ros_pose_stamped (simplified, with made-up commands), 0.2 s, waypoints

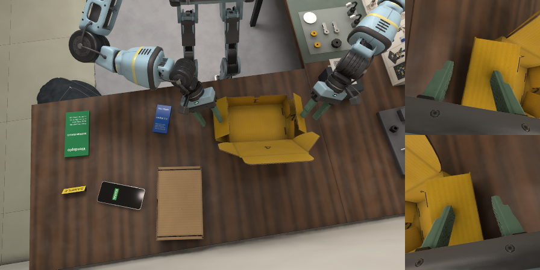R 510 -49 90, 51 40 -76, -1 -88 -47, 54. L 515 304 90, 50 -42 -76, -1 -88 48, 54. Base. Camera 810 -111 1008, -26 3 -96, 8 100 1
right_pose: {position: {x: 0.5099, y: -0.0486, z: 0.0902}, orientation: {x: -0.936, y: 0.068, z: -0.255, w: 0.235}}
right_gripper: {position: 0.0544}
left_pose: {position: {x: 0.5147, y: 0.3044, z: 0.0904}, orientation: {x: 0.936, y: 0.058, z: 0.250, w: 0.241}}
left_gripper: {position: 0.0544}
base: {forward: 0.0000, left: 0.0000, turn_left: 0.000}

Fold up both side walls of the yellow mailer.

right_pose: {position: {x: 0.5102, y: -0.0192, z: 0.0934}, orientation: {x: -0.934, y: 0.070, z: -0.253, w: 0.241}}
right_gripper: {position: 0.0546}
left_pose: {position: {x: 0.5144, y: 0.2750, z: 0.0937}, orientation: {x: 0.934, y: 0.060, z: 0.251, w: 0.247}}
left_gripper: {position: 0.0546}
